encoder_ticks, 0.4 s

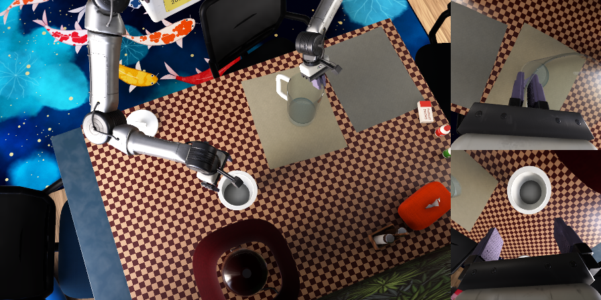R joints 45 35 -46 96 -122 89 7, 565 -201 1076, 17 21 -96, 59 -81 -7, 94. L joints 30 58 -65 121 17 -68 -109, 444 289 982, 56 6 -83, 7 -100 -3, 10. Torso joints 525. Base. Camera 803 -315 2297, -23 13 -96, 51 86 0
2564,2451,1523,3144,656,3065,2126,94,2388,2710,1307,3420,2244,1270,810,10,525,0,0,2048

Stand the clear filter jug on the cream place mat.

2564,2450,1523,3143,656,3065,2126,94,2400,2709,1314,3408,2307,1290,797,0,526,0,0,2048
